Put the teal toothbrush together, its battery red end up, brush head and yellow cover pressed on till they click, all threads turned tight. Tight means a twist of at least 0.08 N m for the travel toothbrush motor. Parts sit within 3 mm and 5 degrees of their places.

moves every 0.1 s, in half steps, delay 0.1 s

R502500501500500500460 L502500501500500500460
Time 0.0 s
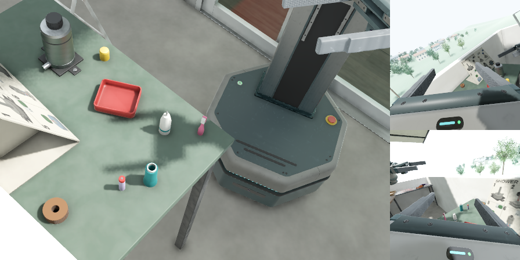C557 R489666443527507404408531476128e510727544 L559629382403507478480527594128e697643358

R505508489500496507460 L495514497500502500460
R507518468502488518460 L486536488503504499460
R514534437505474535460 L473570476505510496478
R517550408509462554468 L458602462509514494500
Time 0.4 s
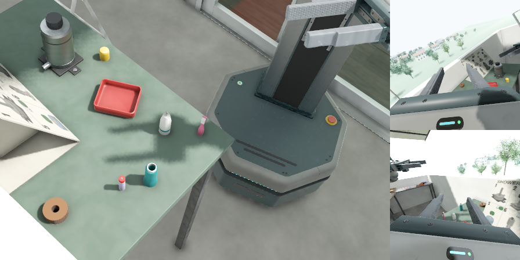C557 R490668438532510406407523471048e507726541 L557633381402508480483526595066e697647358

R522564387511450573500 L447624454511518491500
R522572377511440586500 L443640449512522489500
R521574378511438590500e389398400 L442640450512522489500
R517572388511438590500e401396393 L446636451512522489500
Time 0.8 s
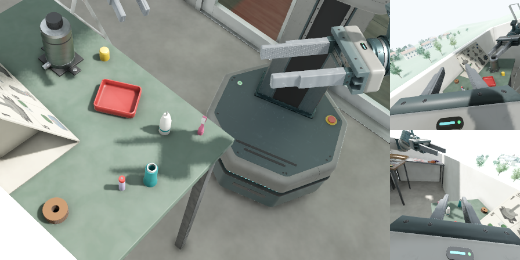C557 R493679419550533420418488444042e490713528 L547654373401514491494520598066e695654358

R512570399512442588500e418402386 L449630455511522488500
R507566405510442587500e435410375 L450626456512522486500
R504564406511442586500e453420363 L452624457512522486500
R499564402512440588500e471430349 L451628452512520486500
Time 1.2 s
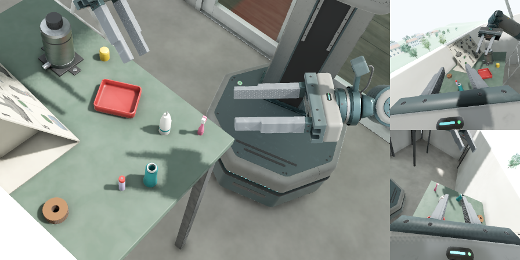C557 R495690402551561440454460420042e479699508 L538675366402521505508513599066e688650357

R498564397511438593500e487438338 L450632449510520485500
R497564388511436597500 L447638449509522484500
R497562381511434600500 L445642453507522483500
R494562375513432601500 L446646463507522483500e344514529
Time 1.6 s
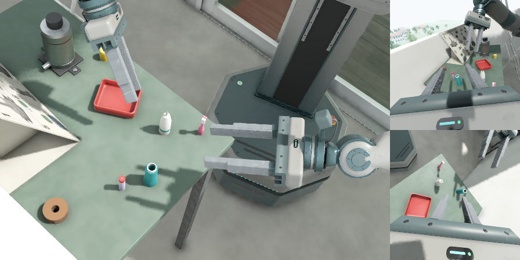C557 R495701385531586460508456411042e478690483 L529697357406528519521506598066e668641359

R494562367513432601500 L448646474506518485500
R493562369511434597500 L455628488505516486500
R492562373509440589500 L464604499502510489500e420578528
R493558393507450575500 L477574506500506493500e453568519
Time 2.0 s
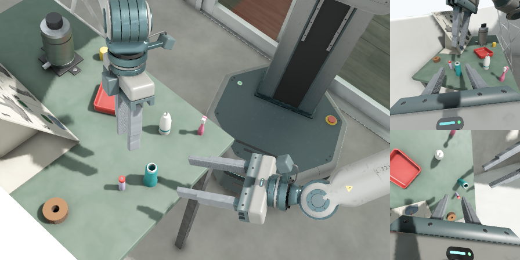C557 R493712364495596471557479421042e485683460 L521718354411534529531501595066e648650364

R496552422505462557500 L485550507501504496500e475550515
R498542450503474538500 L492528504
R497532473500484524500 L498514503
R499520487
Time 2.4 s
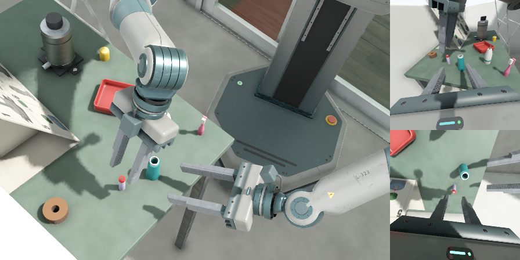C557 R492719354476593471573498432042e489682452 L519724355412536531533500594066e645656365

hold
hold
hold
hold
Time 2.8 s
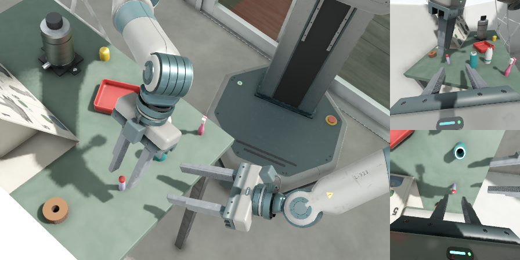C557 R492720353474592470574500433042e490683452 L519724355412536531533500594066e645657365

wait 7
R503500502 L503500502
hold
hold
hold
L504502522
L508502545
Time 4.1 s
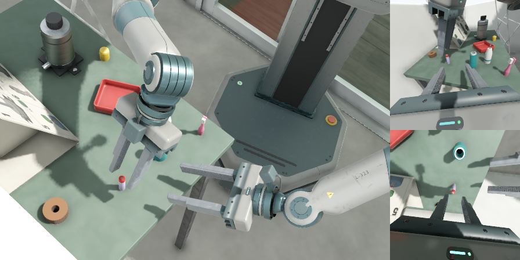C557 R492720354474592470574500433042e490683452 L520724355412536531533500594066e645656365

L513504570
L517504585
L517506582
L514504571
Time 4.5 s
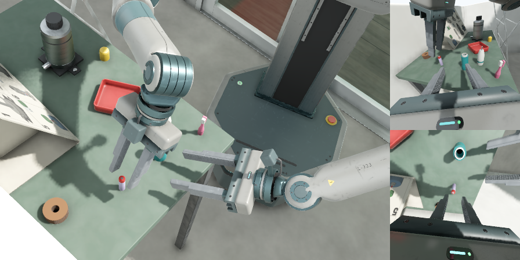C557 R492720354474592470574500433042e490683452 L521725367412536531533500594066e652657363

L511502551
L508502535
L504502522
hold
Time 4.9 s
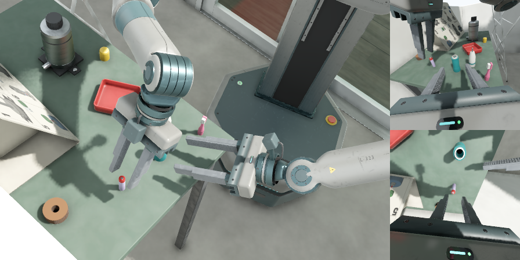C557 R492720354474592470574500433042e490683452 L523725374412536531533500594066e655658362

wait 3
L502500501
hold
hold
R497512508 L483506508
R495526514 L464514514
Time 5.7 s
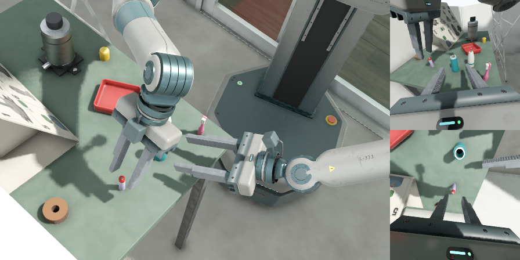C557 R492721354474592470575500433042e490683452 L522726374412536531533500594066e654658362

R493540514 L441524522e434516525
R493542510 L430528524e425524531
R498532503 L430528524
L439524521
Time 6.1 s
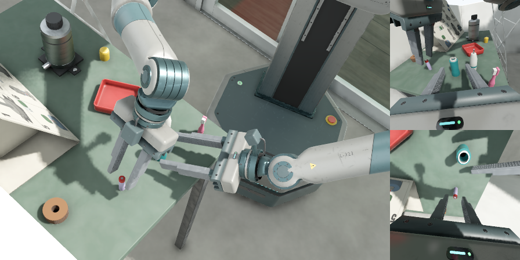C557 R491727355474592470574500433042e489686455 L512730377412536531533500594066e643662366

L460516516
hold
hold
R502500501
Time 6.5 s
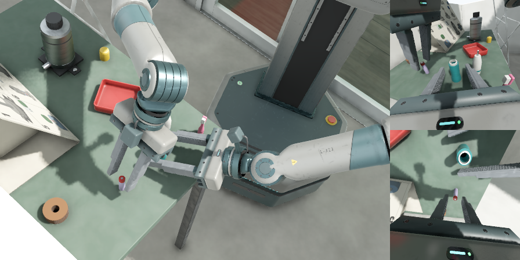C557 R491727355474592470574500433042e489686455 L507732379412536531533500594066e638664369

hold
hold
R502500501499500502460 L502500501500500500460
R502500501499500502460 L502500501500500500460
R502500501500500500469 L502500501500500500460
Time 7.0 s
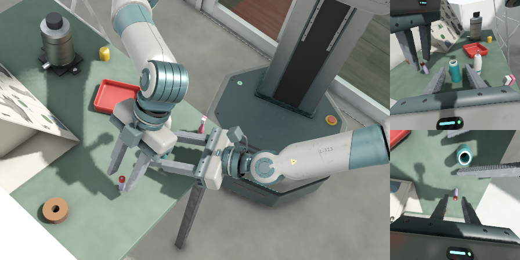C557 R491727355474592470574500433016e489686455 L507732379412536531533500594033e638664369

L502500501500500500473
hold
hold
R503490502
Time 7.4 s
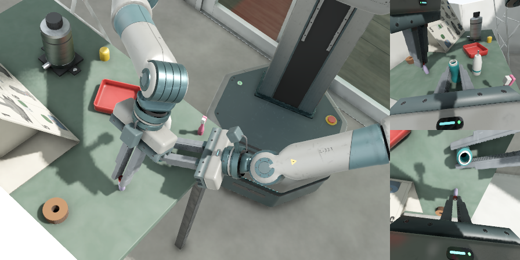C557 R491727355474592470574500433013e489686455 L507732379412536531533500594026e638664369

R505470503e502494494
R513444513499496502500
R527420531500490500500
R547408552502482501500
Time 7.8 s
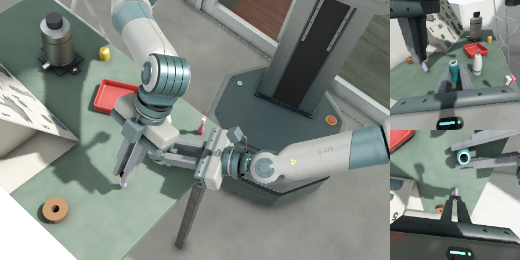C557 R492721357474592469576500435013e488684456 L507732379412536531533500594026e638664369

R564408573502474501500e461452536
R576422587502470501500e457450545
R581438594503472499500e453442550
R573464584501476498500e464458546
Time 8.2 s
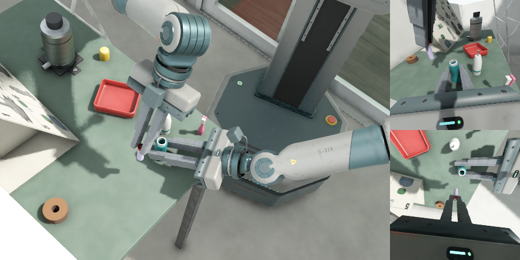C557 R503707369478591466584500446013e482677462 L507732379412536531533500594026e638664369

R557490566502484497500
R538512543502490497500
R520520524503494499500
R511518512 L502500501
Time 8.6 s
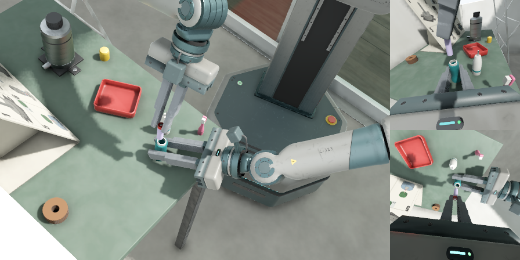C557 R510706377481592465588500453013e479674467 L507732379412536531533500594026e638664369

R505512506
R503506502500500500500
hold
hold
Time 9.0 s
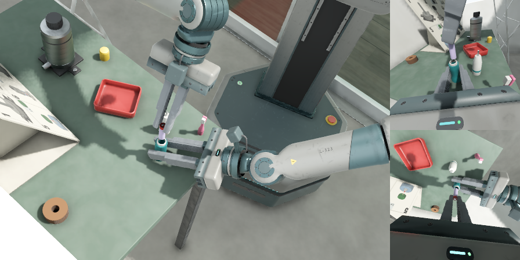C557 R510708377481592465588500453013e479675467 L507732379412536531533500594026e638664369

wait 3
R503506499
R502512497
R503518495
R502524497
R503534499
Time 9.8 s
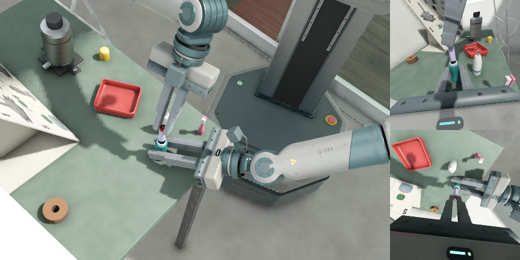C557 R511710377481592465588500453013e479676467 L507732379412536531533500594026e638664369

R502542501
R502548501
R502548501
R502536501
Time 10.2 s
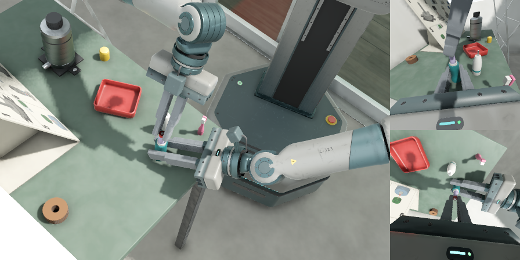C557 R511716377481592465588500453013e479679469 L507732379412536531533500594026e638664369

hold
hold
hold
hold
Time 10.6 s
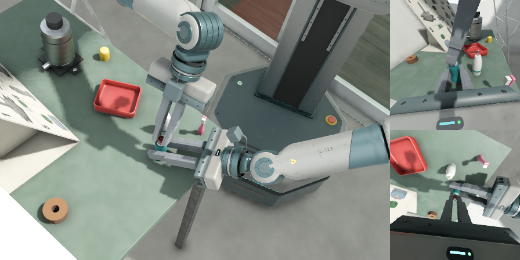C557 R511720377481592465588500453013e479681469 L507732379412536531533500594026e638664369

R502500501500500500539
hold
hold
hold
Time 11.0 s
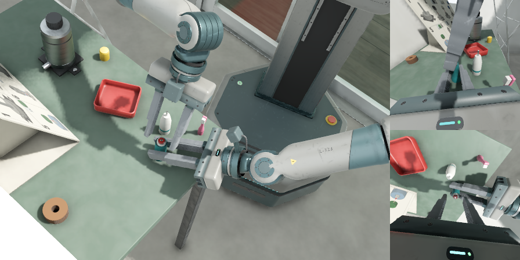C557 R511720377482592465588500453052e479681469 L507732379412536531533500594026e638664369

R503496502
R502482504503498499500
R505464511509496497500
R507450532523490491500
R514446558537484484500e489430480
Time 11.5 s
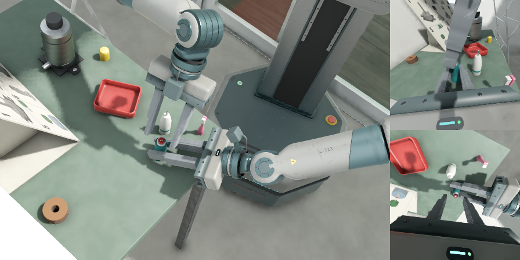C557 R511717378483593467589500454052e479678468 L507732379412536531533500594026e638664369

R516456579547480481500e481416492
R516472589548480480500e479414502
R514494578540482481500e483428508
R512510560530486484500e487452513
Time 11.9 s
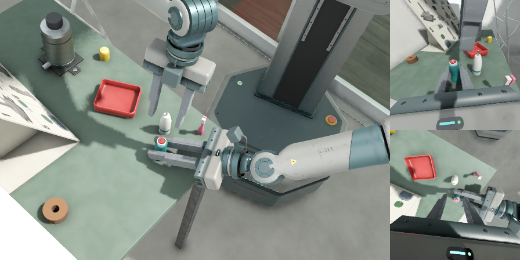C557 R513710389494599489593502464052e476665468 L507732379412536531533500594026e638664369

R508518537520492489500e492468509
R505520521e496478502
R503514509
hold
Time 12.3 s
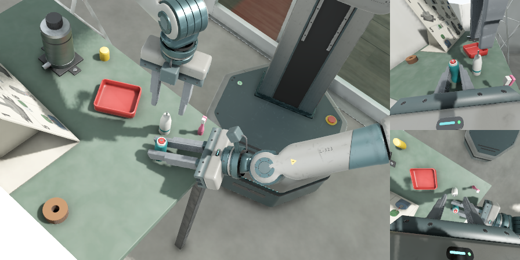C557 R514713395500600499595500469052e475661469 L507732379412536531533500594026e638664369

hold
hold
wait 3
R502518501
R502536501
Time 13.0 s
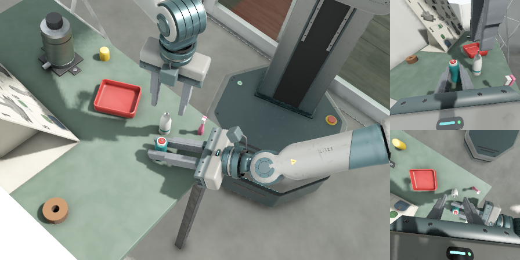C557 R514713395500600500595500469052e474660469 L507732379412536531533500594026e638664369

R502558501
R500570500
R499578502
R502578501
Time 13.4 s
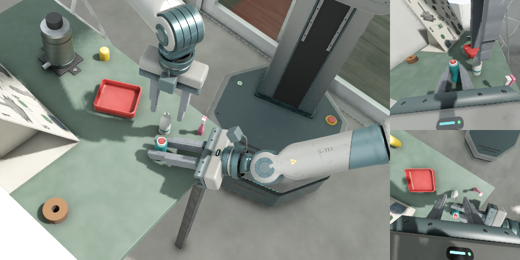C557 R514722395500600500595500469052e475665470 L507732379412536531533500594026e638664369

R501572503
R502560501
R500538500
R502520501
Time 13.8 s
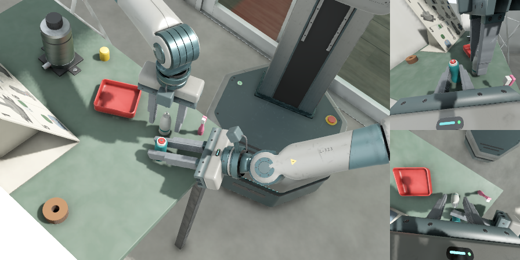C557 R513733395500600500595500469052e475670471 L507732379412536531533500594026e638664369

hold
hold
hold
R502500501500500500469
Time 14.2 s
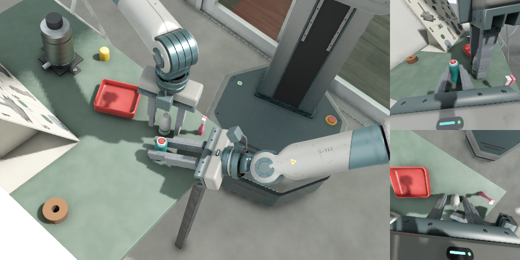C557 R513735395500600500595500469052e475670471 L507732379412536531533500594026e638664369

hold
hold
hold
R502496501
R502476501499500502493
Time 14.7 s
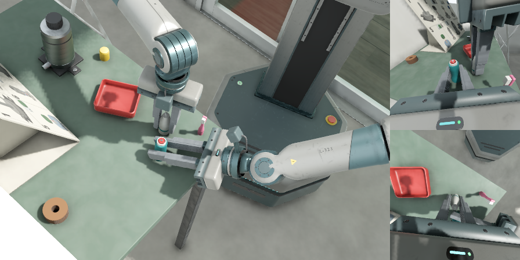C557 R513735395500600500595500469026e475670471 L507732379412536531533500594026e638664369

R503446499499496502504
R501406491500482500500
R500378476500466500500
R495378443502454501500
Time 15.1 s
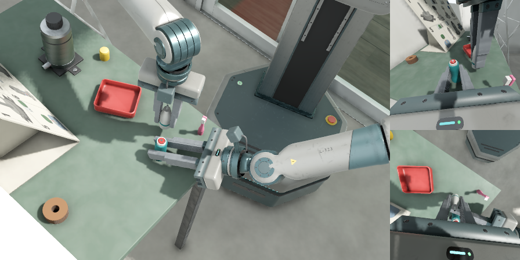C557 R513723394500600499597500476026e475665470 L506732379412536531533500594026e638664369

R492398417502448501500
R492444412502456501500
R493488425500468500500
R496516453499482502500
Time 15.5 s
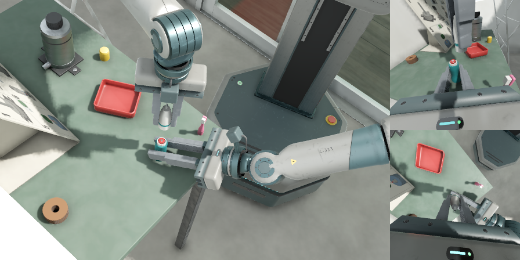C557 R512711381500600501600500501026e480659458 L507732379412536531533500594026e638664369

R499524477
R500518493
R501510498
hold
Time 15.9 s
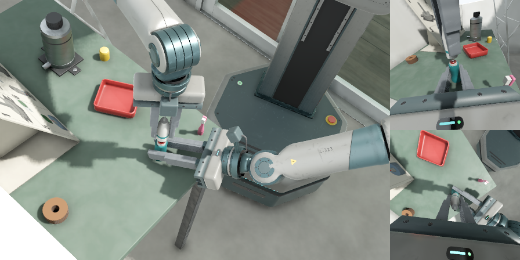C557 R511714378500600500600500505026e481660456 L507732379412536531533500594026e638664369

hold
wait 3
R503506502
R504512501
R504518501
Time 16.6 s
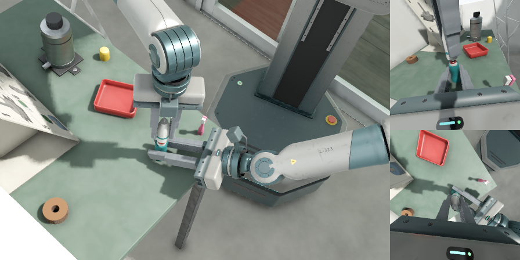C557 R511715378500600500600500504026e481660456 L507732379412536531533500594026e638664369

R503520499
R502520501
R502520501500504500500
R502514501500530500500
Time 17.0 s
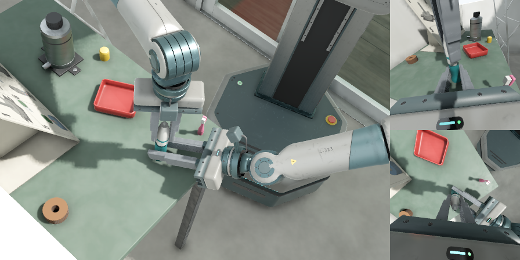C557 R511718378500600500600500504026e481662456 L507732379412536531533500594026e638664369

R502508501500564500500
R503506502500600500500
R503506502500624500500
R503506502498638499500
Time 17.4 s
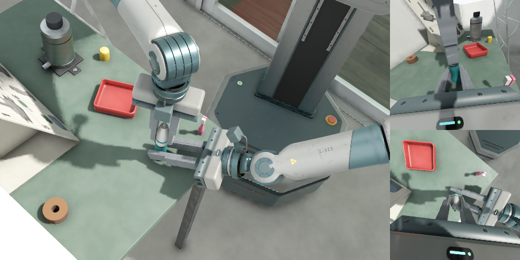C557 R511719378500600500592500460026e481663456 L507732379412536531533500594026e638664369

R502506501498644499500
R503506499500646500500
R503504499500646500500
R503504499500648500500
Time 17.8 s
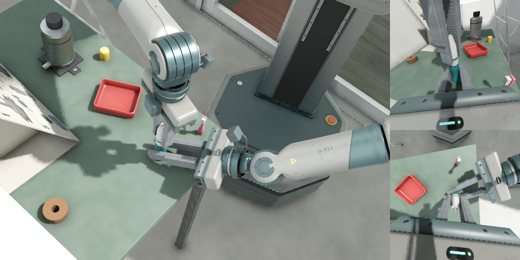C557 R512719378500600500536500407026e482665456 L507732379412536531533500594026e638664369

R502504501498648499500
R502506501498648499500
R502504501498648499500
R502504501498648499500
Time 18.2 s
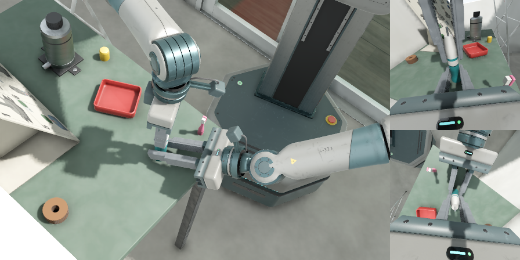C557 R512719377500600500457500410026e482667456 L507732379412536531533500594026e638664369

R502504501498648499500
R502504501498648499500
R502504501500648500500
R502504501500648500500
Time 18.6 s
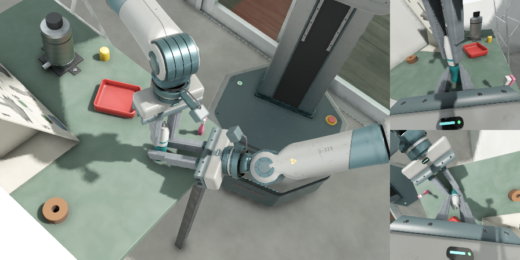C557 R511719377500600500405500469026e483669455 L507732379412536531533500594026e638664369

R502504501500648500500
R502504501498648499500
R502504501498648499500
R502504501498648499500
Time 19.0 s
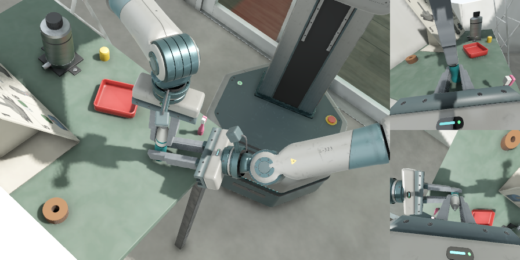C557 R511719377500600500412500547026e484672455 L507732379412536531533500594026e638664369

R502504501500648500500
R502504501500648500500
R502504501498648499500
R503504502498648499500
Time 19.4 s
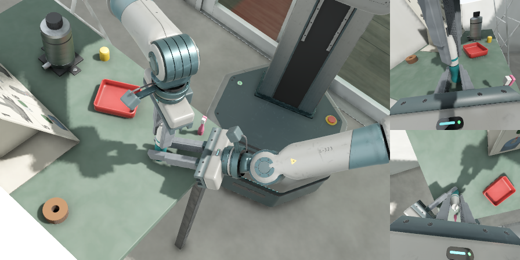C557 R511719377500600500474500597026e485675455 L507732379412536531533500594026e638664369

R503504502498646499500
R503504502498634499500e496490502
R503504502500616500500e484462509
R502504501500578500500
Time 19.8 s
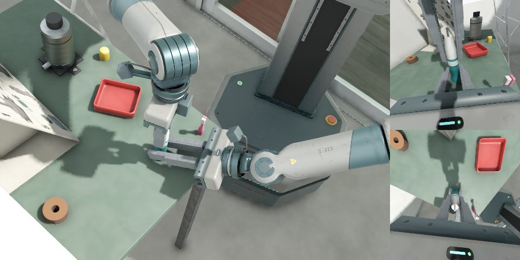C557 R511719378500600500546500589026e485675455 L507732379412536531533500594026e638664369

R502504501500544500500e489472505
hold
hold
hold
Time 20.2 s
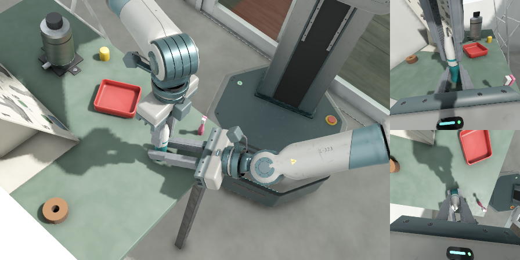C557 R511719378500600500562500578026e484671455 L507732379412536531533500594026e638664369

hold
R502504501500500500511
hold
R502502501500494500500
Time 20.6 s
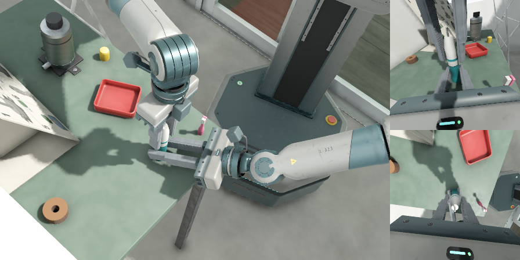C557 R511720378500600500563500578037e484671455 L506732379412536531533500594026e638664369

R502500501500468500500e493478503
R502498501500436500500
R502498501500402500500
R502498501500378500500
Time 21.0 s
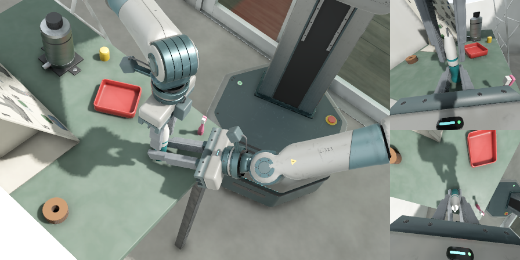C557 R511719378500600500538500592037e483668456 L507732379412536531533500594026e638664369

R502500501500364500500
R502500501500358500500
R502500501500356500500
R503500499500354500500
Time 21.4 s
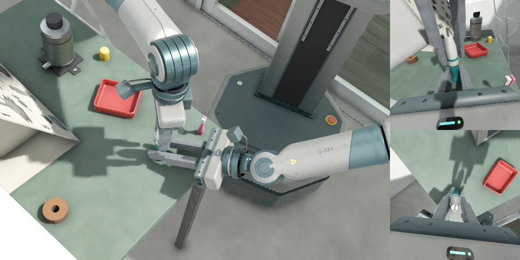C557 R511719378500600501464499593037e482666456 L507732379412536531533500594026e638664369

R503500499500354500500
R503500502500354500500e495482504
R503498502500354500500
R502498501500354500500
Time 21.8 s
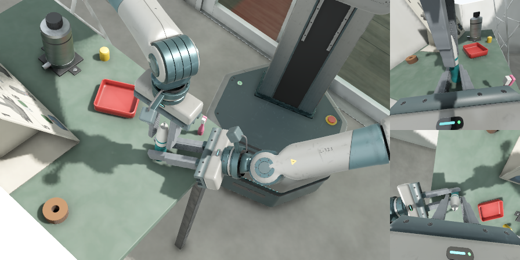C557 R511719378500600500408500538037e481663456 L507732379412536531533500594026e638664369

R503500502500354500500
R502500501500354500500
R502500501500354500500
R502498501500354500500
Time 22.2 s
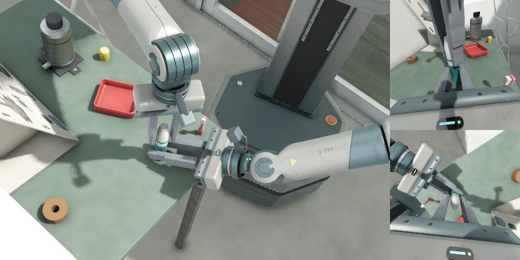C557 R511719378500600500409500460037e481662456 L507732379412536531533500594026e638664369

R502498501500354500500
R502500501500354500500
R502500501500354500500
R502500501502354501500
